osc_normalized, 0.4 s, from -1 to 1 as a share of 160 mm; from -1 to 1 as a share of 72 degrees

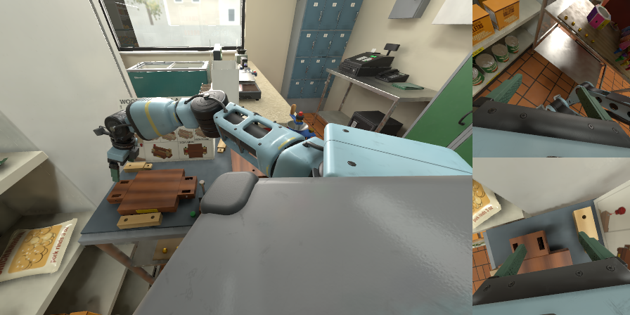R 718 -309 917, 35 19 -92, 44 -90 -2, 103. L 188 210 716, 47 -57 -67, -63 -75 20, 110. Base. Head -66 40. Camera 137 -78 1346, 31 -70 -64, -92 -40 0

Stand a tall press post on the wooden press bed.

[0.110, -0.477, -0.154, 0.087, -0.185, 0.020, -0.05, 0.000, 0.000, 0.000, 0.000, 0.000, 0.000, -1.00, 0.000, 0.000, 0.000, 0.000, 0.000]
